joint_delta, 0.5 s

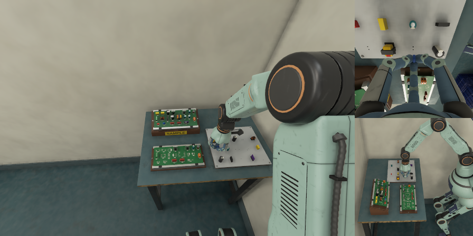R joints 3 26 111 1 33 -154, 436 -30 44, 0 -1 -100, -87 50 -1, 2, tips 0 -9 146, 8 5 146, -7 4 145. Torso joints 231. Base. Camera 55 204 685, 68 -5 -73, -7 -100 0

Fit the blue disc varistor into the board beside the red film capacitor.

R349469516408530723498t500509496i492489494m506497497 B500500500
